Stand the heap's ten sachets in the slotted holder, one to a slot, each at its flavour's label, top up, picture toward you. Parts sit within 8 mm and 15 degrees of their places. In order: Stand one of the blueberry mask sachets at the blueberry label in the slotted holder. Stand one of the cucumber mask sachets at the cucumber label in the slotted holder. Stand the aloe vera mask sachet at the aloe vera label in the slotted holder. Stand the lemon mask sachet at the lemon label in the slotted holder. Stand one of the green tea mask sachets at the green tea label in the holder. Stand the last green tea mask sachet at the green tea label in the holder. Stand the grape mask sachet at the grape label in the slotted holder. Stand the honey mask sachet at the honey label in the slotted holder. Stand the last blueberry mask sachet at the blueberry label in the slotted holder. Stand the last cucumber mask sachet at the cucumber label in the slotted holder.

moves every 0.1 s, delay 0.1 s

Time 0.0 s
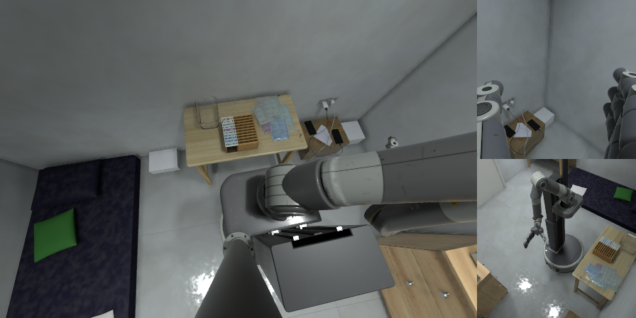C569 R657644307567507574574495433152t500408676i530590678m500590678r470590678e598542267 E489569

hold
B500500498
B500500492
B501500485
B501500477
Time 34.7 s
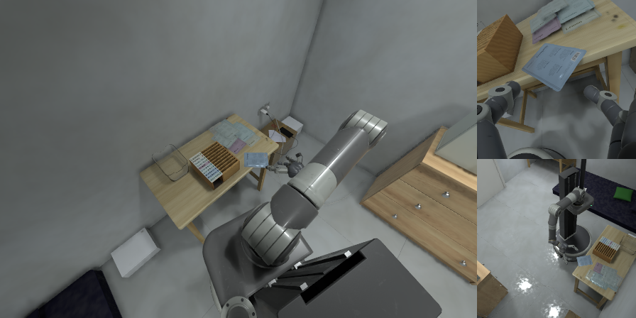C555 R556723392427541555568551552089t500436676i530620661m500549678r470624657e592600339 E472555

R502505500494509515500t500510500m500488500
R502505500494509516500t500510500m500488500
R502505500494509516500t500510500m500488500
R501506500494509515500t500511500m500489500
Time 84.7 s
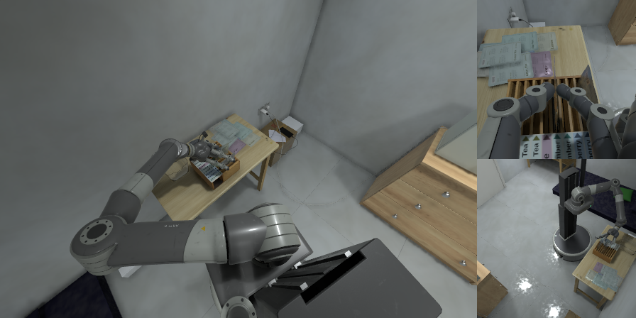C555 R472688395559561552563505422001t500485677i530620662m500510680r470615665e425613265 E472555

hold
hold
hold
Rr500505496
Rt500502499i500502498m500496498r500508493
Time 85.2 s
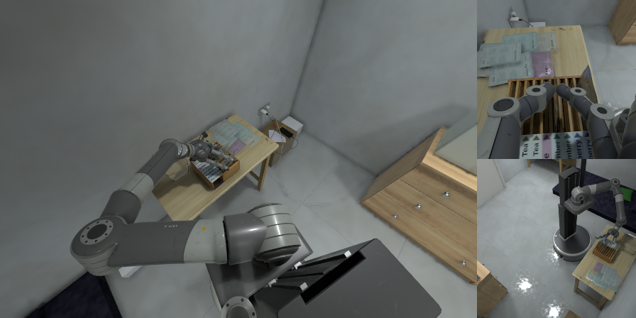C555 R472689395559562552563505422001t500485677i530620662m500510680r470615665e425613265 E472555

Rt500498499i500504496m500503498r500509493
Rt500495499i500505496m500507498r500509492
Rm500509499r500505496
Rr500503497
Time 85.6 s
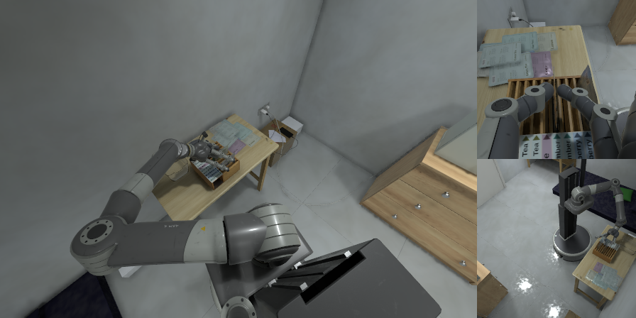C555 R472689395559562552563505422009t500482676i530622659m500514678r470624657e425613265 E472555

Rm500503500
Ri500501499
R500499500r500503497
R500491500
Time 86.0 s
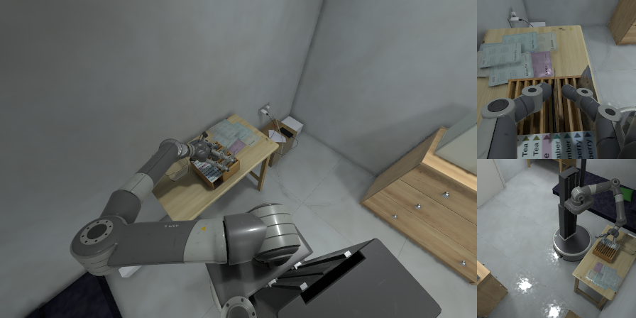C555 R472688395559562552563505422014t500480676i530624657m500517678r470622660e425613265 E472555

R500481500
R501477500
R501479500
R500488500
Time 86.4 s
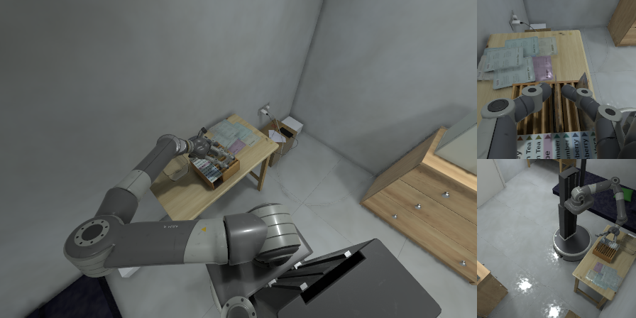C555 R472680394559562552563505423014t500480676i530624657m500517678r470622659e426608264 E472555

hold
hold
hold
hold
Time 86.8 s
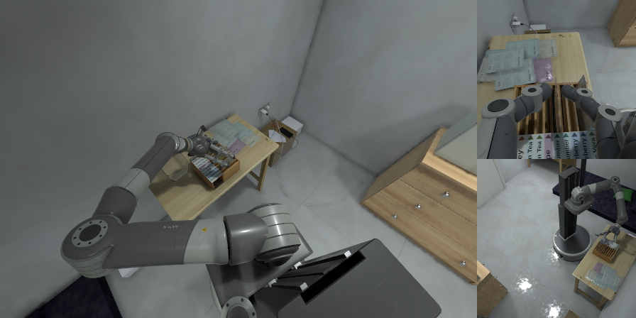C555 R472679394559562552563505422014t500480676i530624657m500517678r470622659e426607264 E472555

Rt500490504i500496504m500511504r500499501
Rt500469508i500485512m500533507r500488509
Rt500441504i500476516m500549506r500476515
R500499500t500439498i500476515m500558498r500476515
Rt500450492i500478511m500538495r500479510
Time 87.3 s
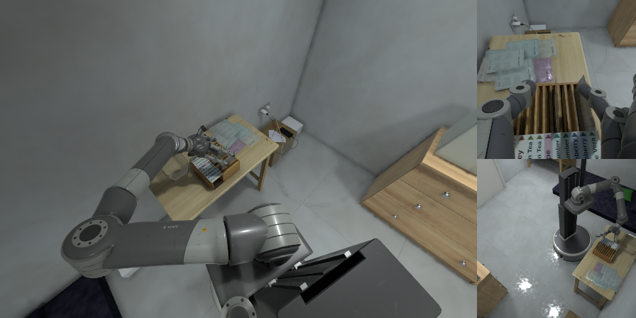C555 R472679395559562552563505422105t500435683i530604672m500563685r470602673e426607264 E472555

Rt500473493m500528493r500488506
Rt500487496r500493503
Rt500495498
R501500503499500500500t500502499i500495500m500498499r500495500
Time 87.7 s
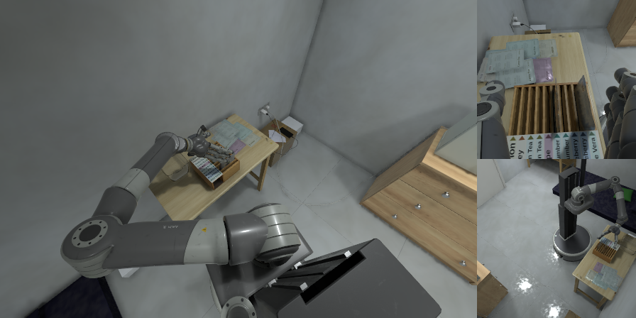C555 R472679394559562552563505422152t500408677i530591678m500590679r470591678e426607264 E472555

R505500516494497504500t500511499i500487500m500489499r500488500
R510500530489493508500i500488500e510446550
R513499537488491510500t500510499i500488500m500490499r500489499
R512498536488489511500t500508500i500488500m500489500r500489500
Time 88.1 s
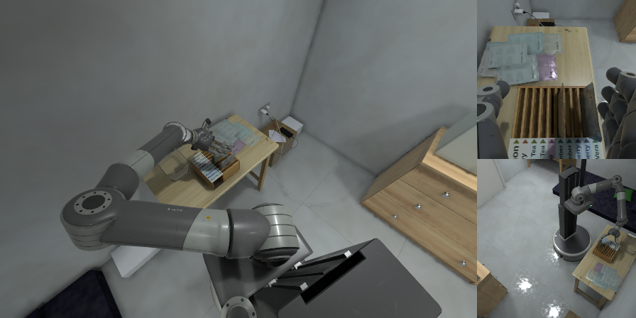C555 R475679405549573547569501428135t500419676i530577678m500578678r470578678e430589282 E472555

R511498534489488511500t500507500i500488500m500488500r500489500
R512499533491488511500t500506500i500488500m500487500r500488500
R511500531492487511500t500507500i500488500m500488500r500488500
R510501528493486510500t500507500i500488500m500488500r500488500
